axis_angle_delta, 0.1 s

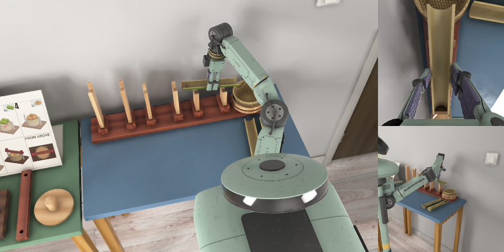R 823 -7 184, 0 15 -99, -100 0 0, 43. Base. Camera -281 249 1341, 61 -8 -79, -19 -98 -5

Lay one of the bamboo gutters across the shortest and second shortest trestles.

position: -0.1 0.0 -0.4; rotation: 0.65 0.29 -0.71 0.7; gripper: 3.9
base: 0.0 0.0 0.0
